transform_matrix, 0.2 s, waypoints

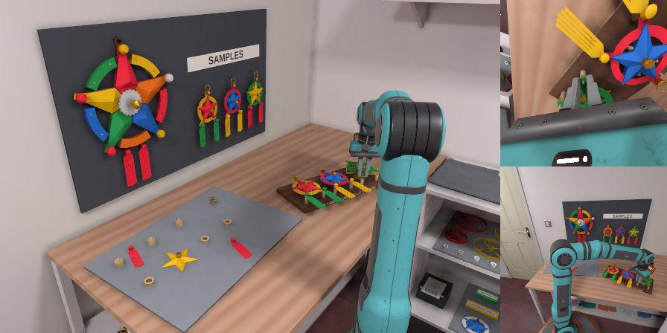R 201 -589 69, 0 0 -100, 96 29 0, 13. Camera 85 719 708, 36 -82 -44, -92 -39 -1
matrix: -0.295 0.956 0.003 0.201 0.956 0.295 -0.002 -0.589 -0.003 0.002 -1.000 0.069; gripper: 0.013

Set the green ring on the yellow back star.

matrix: -0.287 0.958 0.002 0.201 0.958 0.287 0.000 -0.589 -0.001 0.001 -1.000 0.061; gripper: 0.009
